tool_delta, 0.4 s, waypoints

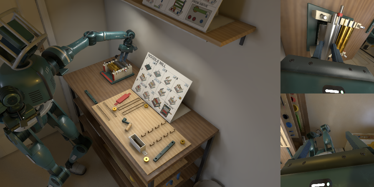R -480 740 602, -1 100 0, -62 0 -78, 110. L -143 938 1490, -32 92 -23, -74 -39 -55, 27. Base. Camera 1854, 0 65 76, 100 0 0

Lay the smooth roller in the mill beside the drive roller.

R500500500 L500499506499501500473
